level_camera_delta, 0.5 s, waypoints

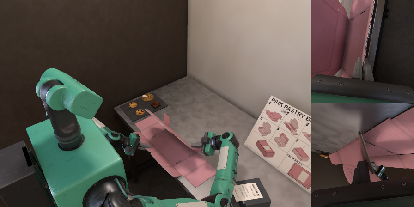R 133 1016 954, -74 52 42, -30 31 -90, 0. L -107 1053 989, 85 50 17, -44 85 -29, 3. Base. Camera 1083, -4 61 79, 100 7 0

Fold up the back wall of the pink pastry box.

R523497509489532523501 L508491507477500536497 B500500500
